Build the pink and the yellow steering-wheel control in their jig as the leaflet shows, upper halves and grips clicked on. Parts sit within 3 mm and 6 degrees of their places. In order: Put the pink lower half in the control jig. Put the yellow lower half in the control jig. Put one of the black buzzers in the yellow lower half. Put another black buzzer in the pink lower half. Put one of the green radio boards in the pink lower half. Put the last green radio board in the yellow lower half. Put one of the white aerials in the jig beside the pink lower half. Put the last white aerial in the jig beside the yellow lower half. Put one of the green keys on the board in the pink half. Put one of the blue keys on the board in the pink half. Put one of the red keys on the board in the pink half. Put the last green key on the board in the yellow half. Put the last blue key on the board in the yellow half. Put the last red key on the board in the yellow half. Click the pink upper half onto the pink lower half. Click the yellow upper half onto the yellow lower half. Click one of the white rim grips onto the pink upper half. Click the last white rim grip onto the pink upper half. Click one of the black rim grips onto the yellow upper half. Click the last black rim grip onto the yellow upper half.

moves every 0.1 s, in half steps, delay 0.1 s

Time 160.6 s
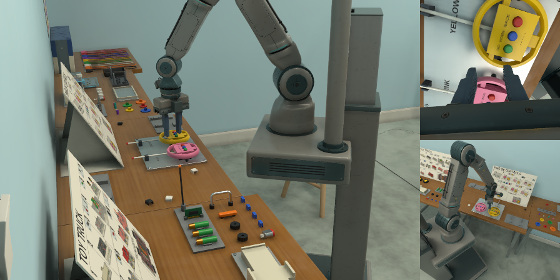C522 R466656655500600500577500564030e517527647

R503500399500424500500
R502500400500424500500
R502500400500424500500
R503500399500424500500
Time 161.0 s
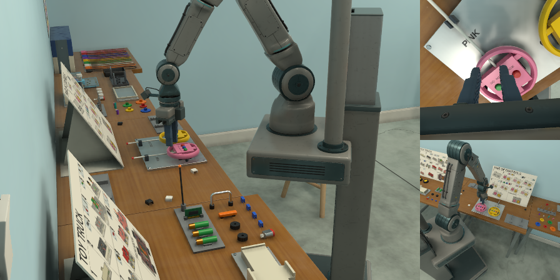C522 R466656634500600500531500595026e517527641

R503500399500424500500
R503500399497424499500
R504500401497424499500
R504500401498424501500
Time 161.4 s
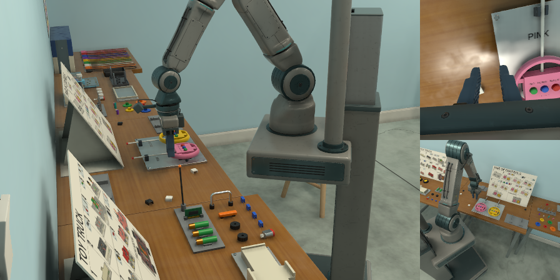C522 R466656613500600500476500597026e515529636

R503500399500424500500
R503500399500424500500
R502500402498424501500
R503502403498424501500
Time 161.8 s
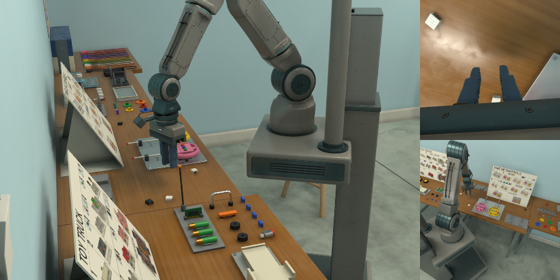C522 R467656592500600500428500569026e511532630

R503512408498428501500
R502522415500436500500
R501526437500454500500
R502520462498472501500
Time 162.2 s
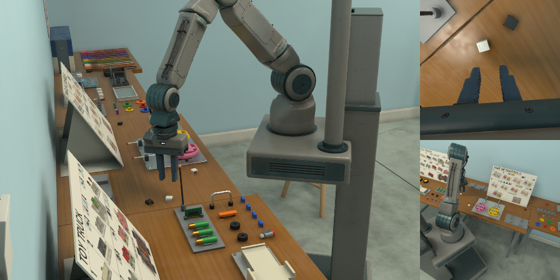C522 R467659573500600500403500524026e505539623

R501512484498486501500
hold
hold
hold
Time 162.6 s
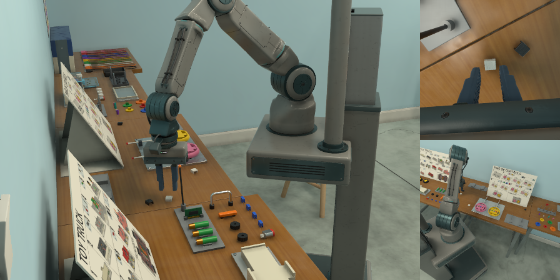C522 R467662567500600500401500510026e502542620

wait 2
R500490500
R500478500
R500464500
R501460502
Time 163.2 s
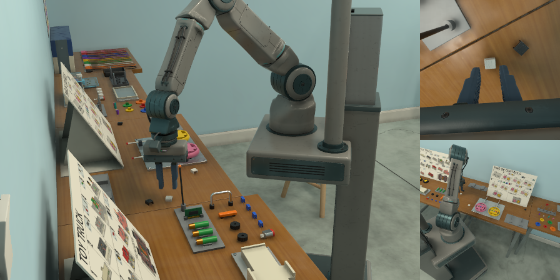C522 R467660567500600500401500511026e503541621

R498468501
R499482503500504500500
R500494500500516500500
R502498499500532500500
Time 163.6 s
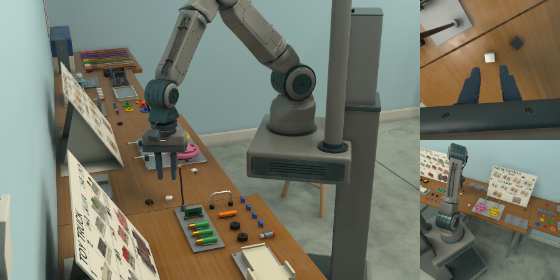C522 R467653567500600500401500512026e506538623

R500500500502550499500
R500500500502564499500
R500500500500572500500
R502500499500576500500
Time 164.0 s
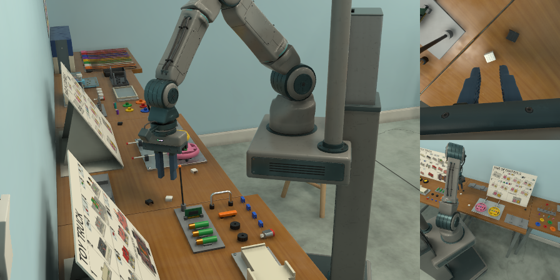C522 R467653567500600500410500544026e508538620

R501500502500576500500
R500500500500576500500
R501498502500576500500
R500500500500576500500
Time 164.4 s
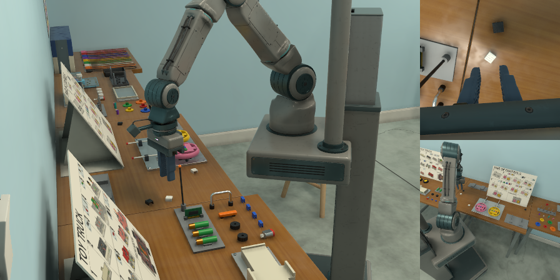C522 R467653567500600500446500584026e512536616

R500500500500572500500
R500502500499566498500
R500506500499550498500
R500514500500532500500
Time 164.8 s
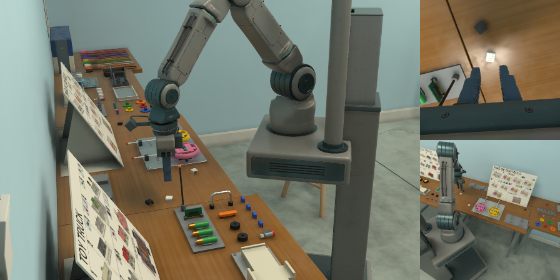C522 R467653567500600500496500600026e515536613

R502528499
R503538501502504499500
R499536503
R500526500500500500500
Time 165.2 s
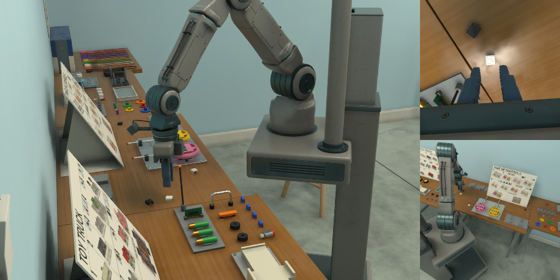C522 R468658567500600500510500599026e514538610

R500512500
hold
hold
hold
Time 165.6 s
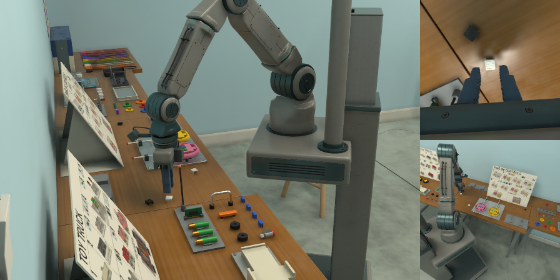C522 R467662567500600500511500599026e512540608

R500490500
R500478500
R500464500
R500458500
R501466502
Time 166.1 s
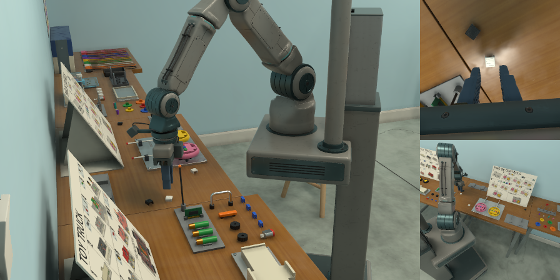C522 R467658567500600500510500599026e514538610

R501480502500496500500
R500492500500484500500
R500498500500470500500
R500500500500450500500
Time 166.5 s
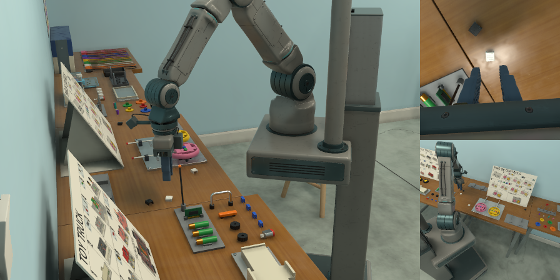C522 R467653567500600500506500600026e516536612

R500500500500434500500
R500500500500426500500e478504524
R500500500500424500500
R498500501498424501500
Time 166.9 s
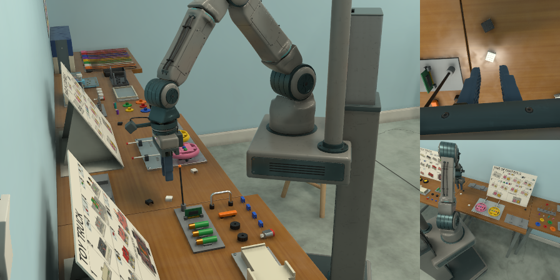C522 R467653567500600500463500593026e512536615

R500500500498424501500
R501500502500424500500
R501500502500424500500
R500500500500428500500
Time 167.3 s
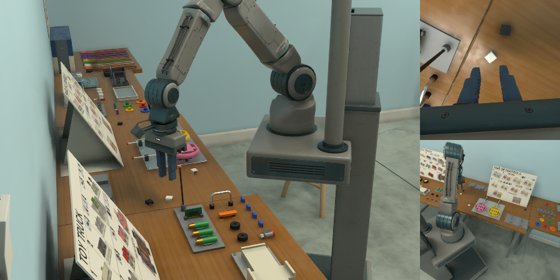C522 R467653567500600500420500559026e509537620

R500500500500434500500
R500504500500450500500
R500512500498468501500
R500528500500484500500
